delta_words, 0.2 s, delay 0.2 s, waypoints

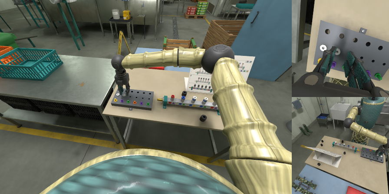R -154 565 566, 0 100 -1, 99 0 -15, 34. Base. Camera 619, 0 74 67, 100 0 0

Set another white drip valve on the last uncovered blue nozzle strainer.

R left 12 down 8 away 3 tipaway 0 B500500500
